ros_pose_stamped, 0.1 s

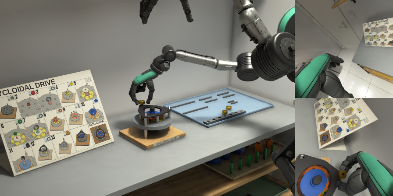R 597 -371 933, 0 -1 -100, 100 -2 0, 29, tips 14 25 124, 24 68 126, 6 68 125, -10 40 62, -21 39 57. L 540 188 1366, 0 0 -100, -100 0 0, 96, tips 15 12 123, 21 -106 124, 4 -106 125, -13 -107 122, -28 -104 102. Base. Camera 624 1384 1572, -3 -94 -34, -100 3 0
right_pose: {position: {x: 0.5971, y: -0.3709, z: 0.9329}, orientation: {x: 0.714, y: 0.700, z: -0.003, w: 0.006}}
right_gripper: {position: 0.0286}
right_thumb: {thumb_x: 0.0142, thumb_y: 0.0248, thumb_z: 0.1242}
right_index: {index_x: 0.0243, index_y: 0.0683, index_z: 0.1256}
right_middle: {middle_x: 0.0060, middle_y: 0.0685, middle_z: 0.1251}
right_ring: {ring_x: -0.0097, ring_y: 0.0398, ring_z: 0.0623}
right_little: {little_x: -0.0214, little_y: 0.0394, little_z: 0.0570}
left_pose: {position: {x: 0.5399, y: 0.1876, z: 1.3657}, orientation: {x: -0.707, y: 0.707, z: 0.002, w: 0.001}}
left_gripper: {position: 0.0960}
left_thumb: {thumb_x: 0.0151, thumb_y: 0.0120, thumb_z: 0.1231}
left_index: {index_x: 0.0211, index_y: -0.1057, index_z: 0.1242}
left_middle: {middle_x: 0.0040, middle_y: -0.1062, middle_z: 0.1253}
left_ring: {ring_x: -0.0125, ring_y: -0.1069, ring_z: 0.1215}
left_little: {little_x: -0.0281, little_y: -0.1044, little_z: 0.1022}
base: {forward: 0.0000, left: 0.0000, turn_left: 0.000}

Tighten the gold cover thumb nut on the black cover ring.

right_pose: {position: {x: 0.5992, y: -0.3720, z: 0.9342}, orientation: {x: 0.539, y: 0.842, z: 0.002, w: 0.004}}
right_gripper: {position: 0.0283}
right_thumb: {thumb_x: 0.0143, thumb_y: 0.0250, thumb_z: 0.1242}
right_index: {index_x: 0.0243, index_y: 0.0676, index_z: 0.1255}
right_middle: {middle_x: 0.0060, middle_y: 0.0683, middle_z: 0.1250}
right_ring: {ring_x: -0.0097, ring_y: 0.0403, ring_z: 0.0648}
right_little: {little_x: -0.0209, little_y: 0.0390, little_z: 0.0594}
left_pose: {position: {x: 0.5402, y: 0.1878, z: 1.3656}, orientation: {x: -0.707, y: 0.707, z: 0.002, w: 0.002}}
base: {forward: 0.0000, left: -0.0001, turn_left: 0.000}
